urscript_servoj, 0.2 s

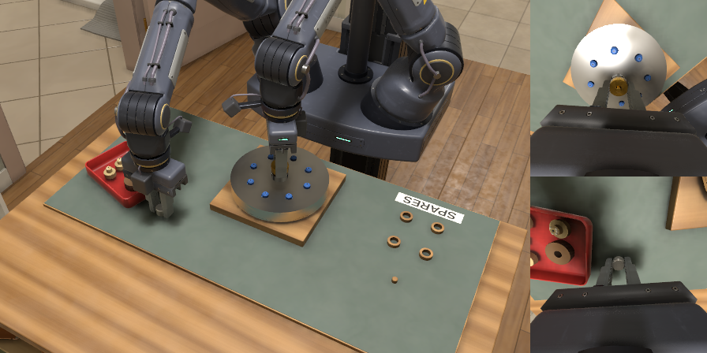R joints -10 54 -2 62 -20 68 18, 608 -136 24, 0 0 -100, 0 100 0, 21. L joints -66 52 -61 92 26 65 125, 457 40 91, 0 0 -100, -84 -55 -1, 31. Torso joints 498. Base. Camera 1171 414 822, -63 -36 -69, -49 87 -1
servoj([-0.1792, 0.9497, -0.0269, 1.0892, -0.3532, 1.1814, 0.3137]) # right
rq_move(207) # right
servoj([-1.1446, 0.8990, -1.0728, 1.6080, 0.4609, 1.1377, 2.1774]) # left
rq_move(184) # left
set_torso([0.498])
set_base([0.000, 0.000, 0.0000])

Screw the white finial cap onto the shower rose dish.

servoj([-0.1794, 0.9498, -0.0267, 1.0866, -0.3529, 1.1846, 0.3131]) # right
rq_move(255) # right
servoj([-1.0859, 0.8296, -0.9482, 1.6088, 0.3446, 1.1009, 1.7348]) # left
rq_move(255) # left
set_torso([0.497])
set_base([0.000, 0.000, -0.0003])
